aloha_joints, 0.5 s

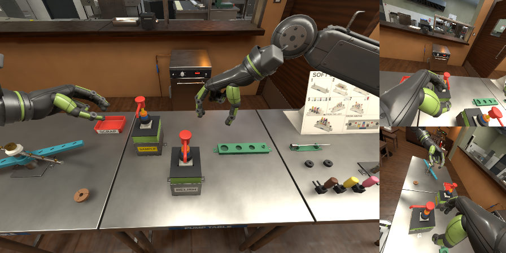R joints 103 37 -83 99 115 -65 -1, 432 -24 1164, -18 9 -98, 38 92 1, 60, tips 15 9 124, 24 84 126, 6 84 126, -10 40 66, -22 39 60. L joints 42 106 -34 131 100 -30 68, 412 275 1173, 23 -73 -64, -96 -29 -1, 30, tips 15 -24 124, 23 -69 126, 6 -69 125, -10 -40 66, -22 -39 59. Torso joints 461. Base. Head 6 44. Camera 105 10 1434, 72 7 -69, 10 -100 0
[0.741, 1.850, -0.601, 2.282, 1.753, -0.516, 1.180, 0.32, 0.015, -0.024, 0.124, 0.023, -0.069, 0.126, 0.006, -0.069, 0.125, -0.010, -0.040, 0.066, -0.022, -0.039, 0.059, 1.805, 0.641, -1.449, 1.731, 2.011, -1.142, -0.010, 0.62, 0.015, 0.009, 0.124, 0.024, 0.084, 0.126, 0.006, 0.084, 0.126, -0.010, 0.040, 0.066, -0.022, 0.039, 0.060, 0.461, 0.000, 0.000, 0.000, 0.099, 0.761]

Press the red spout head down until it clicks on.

[0.743, 1.850, -0.604, 2.279, 1.758, -0.515, 1.173, 0.32, 0.016, -0.023, 0.124, 0.023, -0.069, 0.126, 0.006, -0.069, 0.125, -0.010, -0.040, 0.066, -0.021, -0.039, 0.059, 1.758, 0.850, -1.460, 1.746, 2.029, -1.133, 0.109, 0.62, 0.015, 0.009, 0.124, 0.024, 0.084, 0.126, 0.006, 0.084, 0.126, -0.010, 0.040, 0.067, -0.021, 0.039, 0.059, 0.461, 0.000, 0.000, 0.000, 0.099, 0.761]
